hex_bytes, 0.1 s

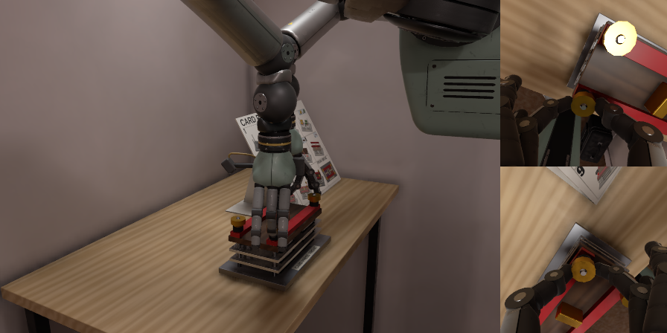R 70 329 979, 0 100 -1, 99 0 15, 21, tips 0 -20 144, 23 78 145, 0 18 146, -23 78 145. L 39 328 767, -1 100 0, 17 0 99, 22, tips 0 21 144, 23 -79 145, 0 -19 146, -23 -77 145. Base. Camera 1250, 0 27 96, 100 2 0

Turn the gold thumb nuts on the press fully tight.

800800800800800800F2A80080080080080080080080080080080080080180080C8027F88ECF16800800800800800800800800800800800800800800800
